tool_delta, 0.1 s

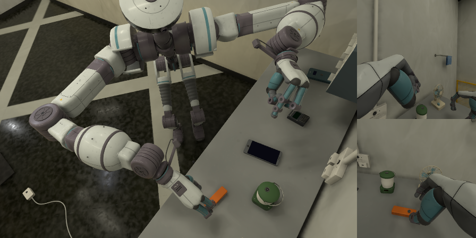R -31 767 172, 37 93 7, 52 -15 -84, 54, tips 21 21 153, 30 95 155, 6 95 155. L 208 544 352, -42 60 -68, -37 57 74, 0, tips 30 -54 100, 26 -60 154, 8 -54 93. Camera 875, -13 83 55, 99 16 0

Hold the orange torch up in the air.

R493506530510494492501t500500500i500500500m500499500 L495508516497499505500t500500500i500501500m500500500
